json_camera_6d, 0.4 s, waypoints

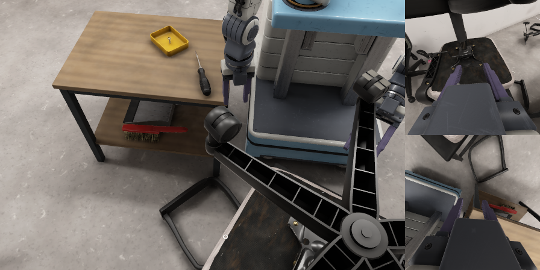R 94 -102 900, 4 56 83, -99 13 -4, 44. L 375 39 754, -55 83 -8, -79 -49 36, 50. Camera 1288, -1 -59 -81
{"right": {"position": [0.094, -0.102, 0.900], "rotation": [0.126, 0.819, -0.560, -0.991, 0.128, -0.036], "gripper": 0.044}, "left": {"position": [0.375, 0.039, 0.754], "rotation": [-0.263, -0.265, -0.928, -0.793, -0.489, 0.364], "gripper": 0.050}}

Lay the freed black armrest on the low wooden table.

{"right": {"position": [0.124, -0.044, 0.894], "rotation": [0.392, 0.747, -0.537, -0.920, 0.327, -0.216], "gripper": 0.044}, "left": {"position": [0.376, 0.039, 0.753], "rotation": [-0.263, -0.266, -0.927, -0.791, -0.491, 0.365], "gripper": 0.050}}
